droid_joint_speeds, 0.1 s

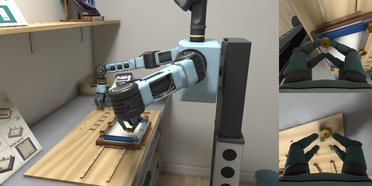R joints 70 33 -76 48 -104 81 -61, 601 -316 868, 0 0 -100, -26 -97 0, 34, tips 18 -25 131, 19 25 131, -19 26 131, -19 -25 131. L joints 70 55 -87 134 -102 78 60, 317 107 929, -6 -19 -98, 95 -32 1, 20, tips 19 18 131, 19 -18 131, -19 -6 127, -19 6 127. Torso joints 734. Base. Camera 56 1143 1403, 20 -94 -29, -98 -21 0

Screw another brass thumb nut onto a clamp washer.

[0.00, -0.01, 0.00, -0.01, 0.00, 0.00, 0.00, 0.69, 0.000, 0.000, 0.000, 0.000, 0.000, 0.000, 0.000, 0.000, 0.000, 0.000, 0.000, 0.000, -0.14, -0.19, -0.12, 0.08, -0.22, 0.03, -0.13, 0.95, 0.000, 0.000, 0.000, 0.000, 0.000, 0.000, 0.000, 0.000, 0.000, 0.000, 0.000, 0.000, 0.002, 0.000, 0.000, 0.00]
